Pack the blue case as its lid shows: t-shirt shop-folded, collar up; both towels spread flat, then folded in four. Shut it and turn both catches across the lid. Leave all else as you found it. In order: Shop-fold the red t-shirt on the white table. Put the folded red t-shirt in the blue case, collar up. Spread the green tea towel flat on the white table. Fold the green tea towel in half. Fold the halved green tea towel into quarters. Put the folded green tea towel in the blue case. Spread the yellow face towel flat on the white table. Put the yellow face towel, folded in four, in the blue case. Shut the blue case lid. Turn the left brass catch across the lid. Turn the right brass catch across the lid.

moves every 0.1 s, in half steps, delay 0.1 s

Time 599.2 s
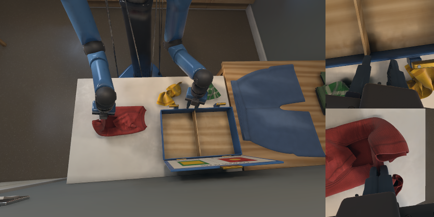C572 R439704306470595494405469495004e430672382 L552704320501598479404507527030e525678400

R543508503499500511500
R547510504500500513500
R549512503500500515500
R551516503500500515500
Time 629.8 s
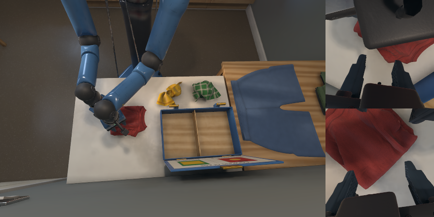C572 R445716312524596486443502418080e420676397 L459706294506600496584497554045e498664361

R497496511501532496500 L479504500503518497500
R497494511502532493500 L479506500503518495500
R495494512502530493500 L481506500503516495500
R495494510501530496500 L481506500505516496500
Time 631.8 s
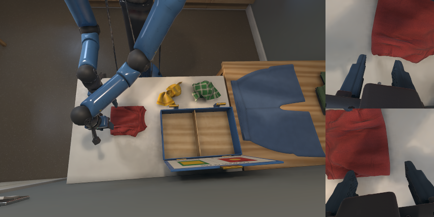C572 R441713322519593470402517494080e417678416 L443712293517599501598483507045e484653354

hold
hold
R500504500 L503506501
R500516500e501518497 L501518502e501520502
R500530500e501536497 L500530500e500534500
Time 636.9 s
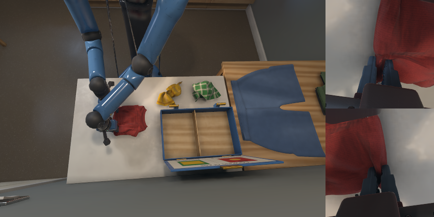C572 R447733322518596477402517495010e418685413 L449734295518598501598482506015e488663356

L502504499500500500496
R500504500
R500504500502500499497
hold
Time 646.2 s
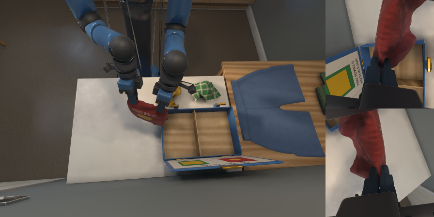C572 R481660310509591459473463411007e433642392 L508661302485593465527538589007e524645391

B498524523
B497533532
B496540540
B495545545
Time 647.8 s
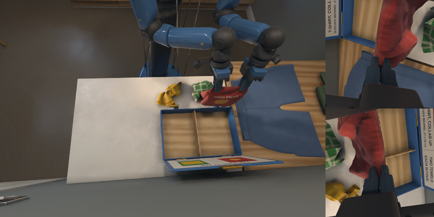C572 R570661326522591465505463407007e497642386 L598661327498593462495538593007e582645417

R505500503 L505500503500498500500
hold
hold
hold
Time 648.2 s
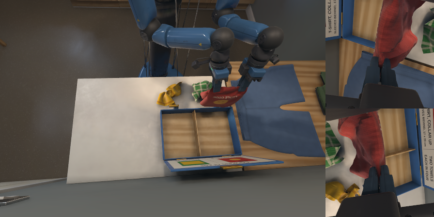C572 R570661326522591465505463407007e496642386 L597661327499593462495537593007e582645417

hold
hold
hold
hold
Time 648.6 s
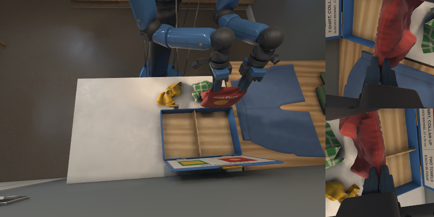C572 R569661325523591465505463407007e497642387 L597661327499593462495537593007e582645417

hold
hold
hold
hold
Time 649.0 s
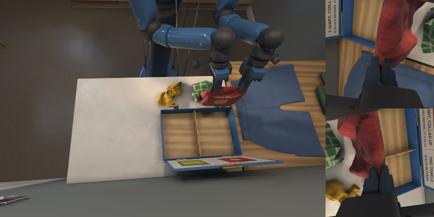C572 R570661326522591465505463407007e497642386 L598661327499593462495537593007e582645417

hold
hold
R503500489498500501500 L503500489498500501500
R507500475496500501500 L507498475496500501500
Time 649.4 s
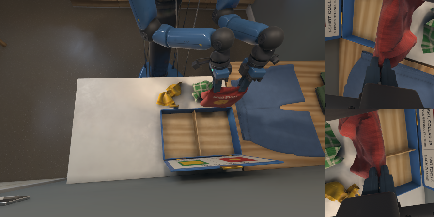C572 R569661326523591465505463407007e497642386 L597661327499593462495537593007e582645417

R509498462494500502500 L510498463494500502500
R509498453494500500500 L509500455494500500500
R511500446492500500500 L511500446492500500500
R511500440490500501500 L511498440490500501500
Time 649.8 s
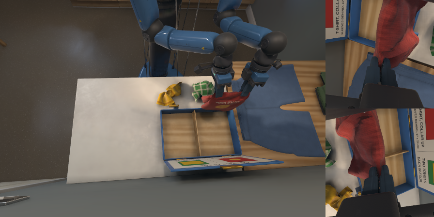C572 R571661318522590461505459409006e499641383 L599661319498591459495541591007e583644412

R511498436490500501500 L511498436490500501500
R510498432490500501500 L512498431490502501500
R509500428488500502500 L512500429488502502500
R508502426488500502500 L509500428488500502500
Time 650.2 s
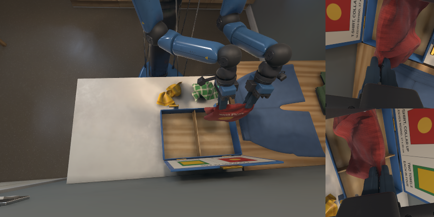C572 R574661304521587455505453412006e504638378 L602661305497588453495547588007e586642403

R509504428487502500500 L507504429488500502500
R508508431487502500500 L508508431488500502500
R508510437490500501500 L507510435490500501500
R506512439490500501500 L506512439489500499500
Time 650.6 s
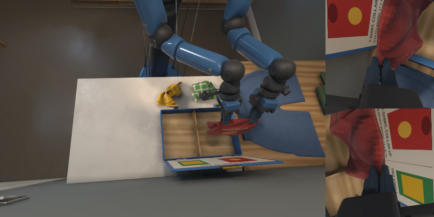C572 R576662288520583447505446416006e507634371 L604662289495584446495554584007e588639394

R504512446489500499500 L504514446489500499500
R503512455491500499500 L503512455492500500500
R501510464494500500500 L501508464494500500497
R500508473496500501500 L502508472494500500500
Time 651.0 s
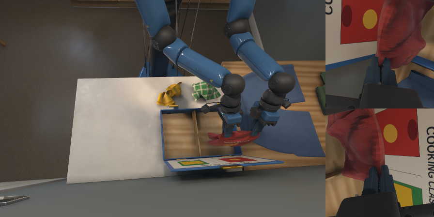C572 R577665275520579442505440420006e510631366 L605665277495580440495560580007e589636388

R502502485496500499500 L502504485
hold
hold
hold
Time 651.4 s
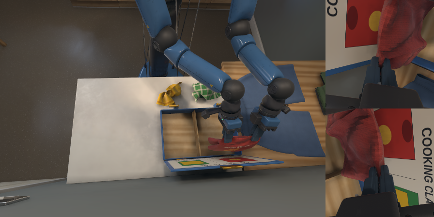C572 R577666271520578440504438421006e510630364 L605666273495579438495562579006e590635385

hold
hold
hold
hold
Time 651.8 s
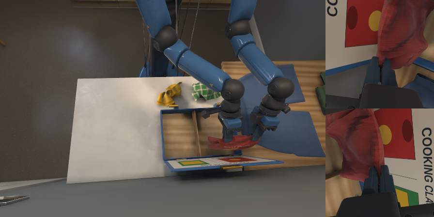C572 R577666272520578440504438421006e510630364 L605666273495579438495562579006e590635386

R500504500 L498504501
R499516503e502516499 L499514503e500516500
R499530503e500534500 L501530502e500534500
R500544500e500542500 L500544500e500544500
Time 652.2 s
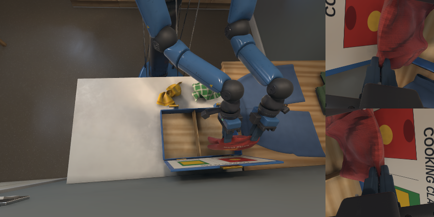C572 R577668272520578440504438421006e510631364 L605668273495579438495562579006e589636386

R501552497e502542499 L499552498e501542502
R500548500e500540500 L500548500e501542502
R498538501e500540500 L500540500e500540500
R501534502e502538499 L501534502e500540500
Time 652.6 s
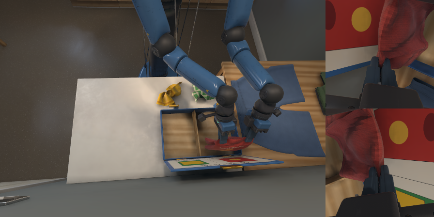C572 R577679271520578440504438421006e510640364 L605679273495579438495561579006e589646386

R501534502e502538499 L501532502e500540500
R500526500e502538499 L500526500e501538497
Re501524497 Le501524497
hold
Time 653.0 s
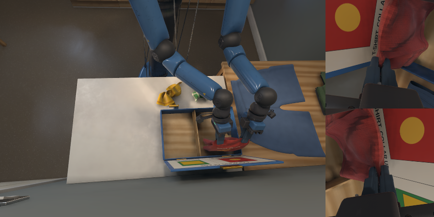C572 R577686272520578440504438421006e510649364 L605686273495579438495562579006e590654386

hold
hold
hold
hold
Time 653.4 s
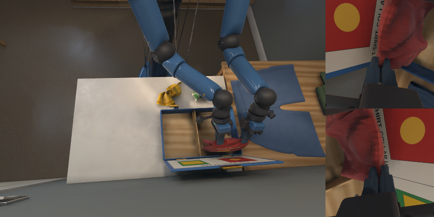C572 R577686271520578440504438421006e510650364 L605686273495579438495562579006e590655385

hold
hold
hold
hold
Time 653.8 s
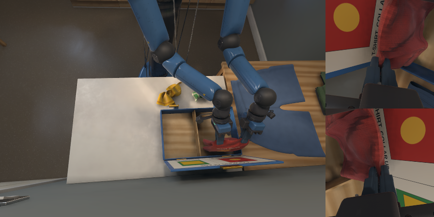C572 R577686271520578440504438421006e510650364 L605686273495579438495562579006e590655386

hold
hold
hold
hold
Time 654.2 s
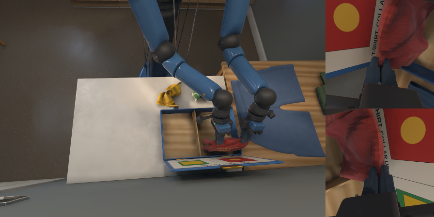C572 R577686271520578440504438421006e510650364 L605686273495579438495562579006e590655386

hold
R503508495497502503500 L505508494496500501500
R507518489495502504500 L507518489494502502500
R506526494494502502500 L506528494492502502500
R501532504492500500500 L503534503492502502500
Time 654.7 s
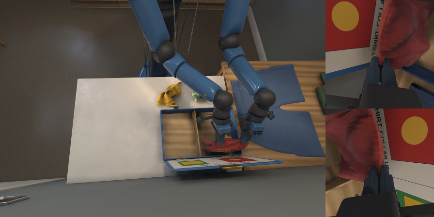C572 R578688270518577439505437422006e512649363 L606688272494577437496563578006e590655385

R498538521492500500500 L498538521494500500500
R497540537 L497538537
R496536547500500500500 L497536549
R496536556504500501500 L496536556503500501500
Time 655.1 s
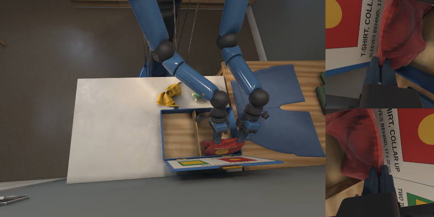C572 R578696274517574435505434425006e510652368 L606697276493575434496566575006e589658392

R496538560509500501500 L498538559509500501500
R496542562515500502500 L498540559515500502500
R496544562521500500500 L496544562521500502500
R496544562525500500500 L496544562525500500500
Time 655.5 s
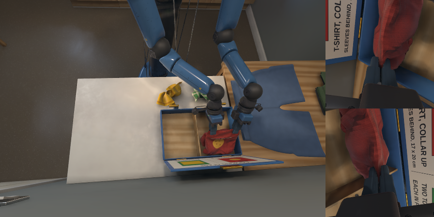C572 R577705287517579441505439421006e507656374 L605705289493579439495561579006e587662401

R496546560528500502500 L496546560528500502500
R497546558528500502500 L496546556530500501500
R497546551530500501500 L497546551530500501500
R497544545530500501500 L497544545528500502500
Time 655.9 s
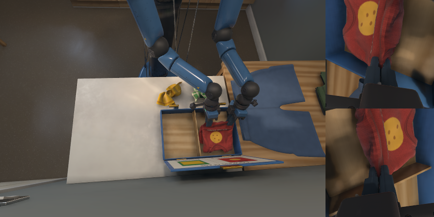C572 R576715300516589457505456410006e505657376 L604715302492590456495544590006e586662404

R498542534530500503500 L496542535530500501500
R498538528530500503500 L496538528530500503500
R498530521528500502500 L498530521528500502500
R498524515521500502500 L501524516523500501500
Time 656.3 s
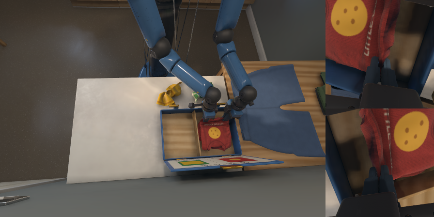C572 R576724308514597478505477403006e508655373 L604724310491597477495523597006e587661400

R499512509513500500500 L499512509
L499502504504500501500
hold
hold
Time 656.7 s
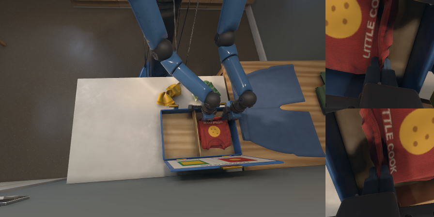C572 R576728310514598488505488401006e509653370 L604728312490599487495513599006e588660396

L500500500
hold
hold
hold
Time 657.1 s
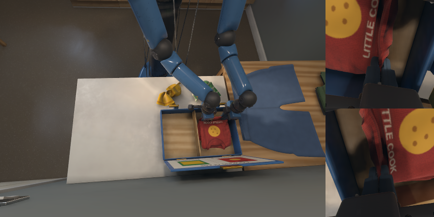C572 R576728310514598488505487401006e509653370 L604728312490599487495512599006e588660396

hold
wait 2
R500500500502500499500
hold
hold
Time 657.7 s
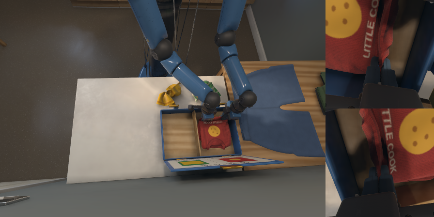C572 R576728310514598489505488401006e509653370 L604728312490599487495513599006e588660396

hold
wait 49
R500500500500500500514 L500500500502500499514
R499500503 L501500502
R499500504504500501500 L499500504504500499500
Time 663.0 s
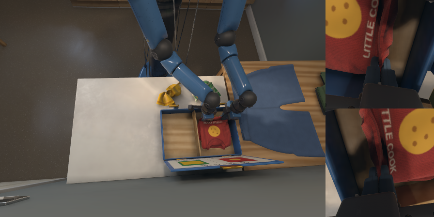C572 R576728310514598489505488401006e509653370 L604728312490599487495512599006e588660396

R500500506506500500500 L500500506504500501500
R500500506506500500500 L499500504504500501500
R498502507 L499500504504500501500
R500500506504500501500 L500500506506500500500
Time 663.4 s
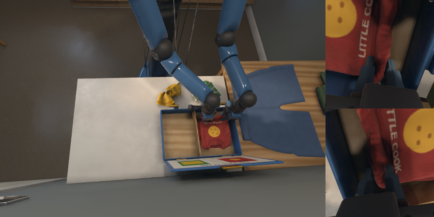C572 R575728312514599492505491401020e510653369 L604728313490599490495509599020e588659395

R499498511511500501500 L499498511511500501500
R500494513515500502500 L498494515515500500500
R500478508511500501500 L499478511511500501500
R499462503 L501462504
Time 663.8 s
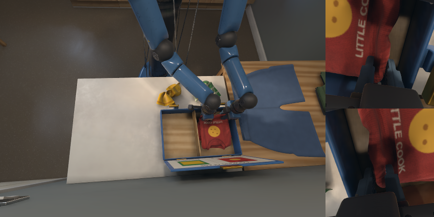C572 R575728314513599499505498400020e511651368 L603728315490599498495502600020e589659393

R497452499497500499500 L501452497498500501500
R498448494496500499500 L502450493496500499500
R497450484494500500500 L505450484494500500500
R494454473492500500500 L511454474494500500500
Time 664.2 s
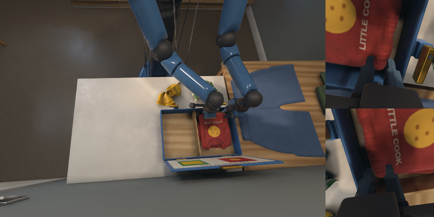C572 R575718313514599499505498400020e509653369 L604718315489599498495502600020e589659393

R491460465494500500500 L513458467494500500500
R491466463496500499500 L512464465494500500500
R492472467496500499500 L511474469496500499500
R494480475496500501500 L509480476496500499500
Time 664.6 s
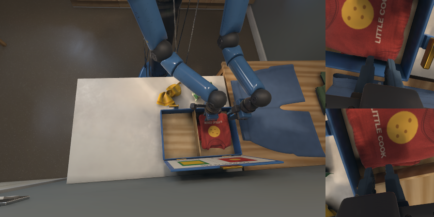C572 R573709306514599494505493400020e509652367 L606709308490599493495507600020e590657389

R496488487 L507488487
R499496496498500501500
hold
hold
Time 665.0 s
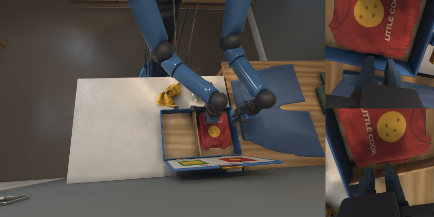C572 R573706303514599492505491401020e509651365 L608706305490599491495509599020e591655387

R491496511500500500540 L497496511500500500540
R484492522501500502540 L497492524499500498540
R476490531501500502540 L496490535499500498540
R471486534499500503540 L496488541501500497540
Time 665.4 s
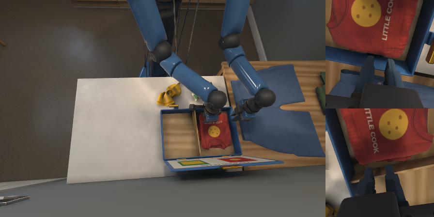C572 R571706305513599492505491401027e508653367 L608706307490599491495509599020e591657389

R464484540499500504540 L494486548501498497540
R460484546501500504538 L493486552501498497540
R452486548501500504500 L492486555501500496540
R447488550500500506500 L491486557
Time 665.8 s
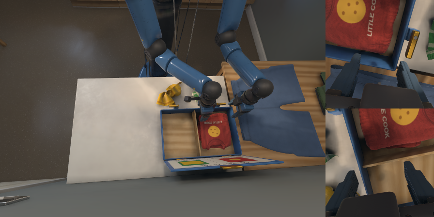C572 R563702314511599492505491401085e501658374 L606703318492599491494509599069e588660398

R443490553500500506500 L488488562501500497500
R439492554502500506500 L487490565501502496500
R436494556503498503500 L486490563501504496500
R433494554503494503500 L485492559503504497500
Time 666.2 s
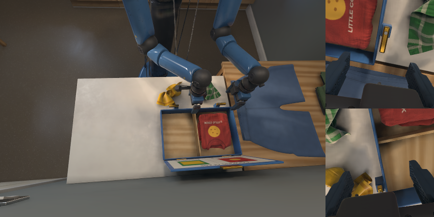C572 R551700325507599492506491401094e492663384 L604700331495599491495509599094e585664410

R433496552503494503500 L482494558503504497500
R433498548503494503500 L481494554503506497500
R435498546503496503500 L480494550503506497500
R440498542503496503500 L481496546503504497500
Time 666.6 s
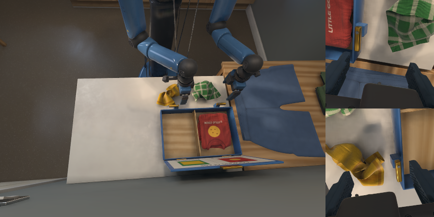C572 R536699337506600494510493401094e480665395 L600698344498600493499507600094e581665421

R444498536503496503500 L483498541501504497500
R451500532503496503500 L485498534501504497500
R460500525 L487500527
R468500518501498502500 L492500521502502499500
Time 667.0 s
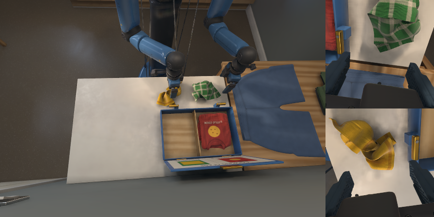C572 R524699345504600496513496401094e472666405 L597697353500600494502506600094e579666429

R482500510 L495500512
hold
hold
hold
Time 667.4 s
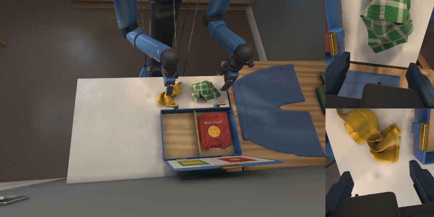C572 R519699348503600496514496401094e469665408 L595698356500600494503506600094e578666432

R500500500
L500498500
R500490500e500490500 L500488500e499490498
R500474500e502474499 L500474500e500474500
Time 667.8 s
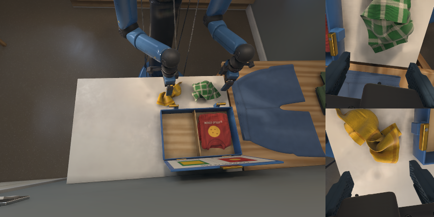C572 R519698348503600496514496401094e469665408 L595697356500600495503505600094e578666432

R500458500e502462499 L500460500e500462500
R500450500e501460497 L500450500e501458497
R500450500e503458497 L500450500e501458496
R500454500e502458499 L500456500e499458498
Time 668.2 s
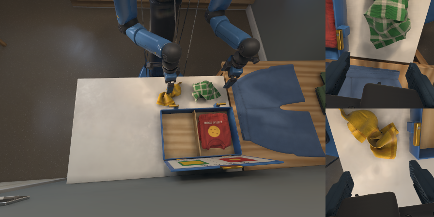C572 R519689348503600496514496401094e469658408 L595688356500600494503506600094e579658432

R500458500e500458500 L500458500e500458500
R500464500e499458503 L500464500e499458503
R501478502e497462503 L501476502e499464504
R501492502
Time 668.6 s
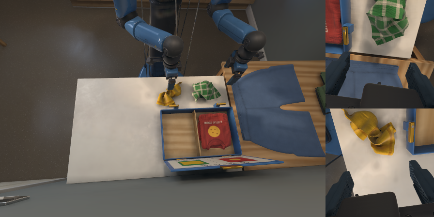C572 R519680347503600496514496401094e469649408 L595679355500600494503505600094e579649431

hold
hold
R499498498 L499498498
hold
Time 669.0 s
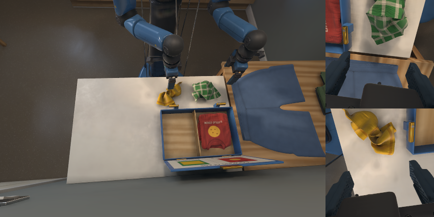C572 R519680348503600496514496401094e469647408 L595679356500600495503505600094e578647432

L500500500500498500492
L499502503501494502500
L499504503501492504500
L499506503504490505492
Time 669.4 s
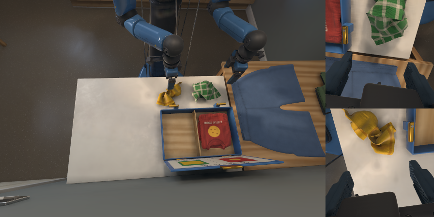C572 R519680348503600496514496401094e469647408 L595679356499600495500505600086e578647432

L501508502504488505500
L499508503502486508492
L497510503502484508500
L499510503504482507492
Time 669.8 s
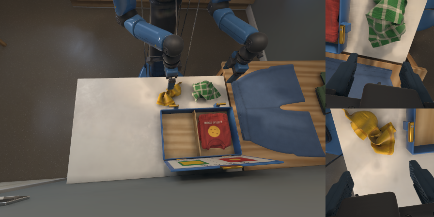C572 R519680348503600496514496401094e469647408 L595681356495600497490503599071e578647431

L499510503503482510500
L499512503503480510492
L497514505505480511500
L497514505505478511492
